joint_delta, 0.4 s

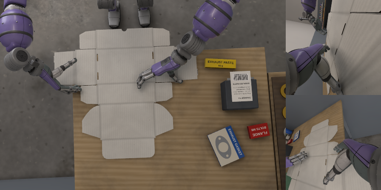R joints 56 35 -17 76 81 -75 37, 548 -179 859, -28 85 -45, 86 1 -52, 96, tips 15 -12 123, 21 106 124, 4 107 126, -12 104 123. L joints 79 50 -80 89 97 -14 -88, 591 141 805, 70 -6 -71, -1 100 -9, 96, tips 15 36 106, 21 -129 107, 4 -130 108, -13 -131 104. Torso joints 421. Base. Camera 759 74 2057, -10 0 -99, 4 100 -1

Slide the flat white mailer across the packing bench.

R532492502455519469520500t500500500m500500500r495506498 L522528467577289518738500t505499500m500500500r500500501 B500500500
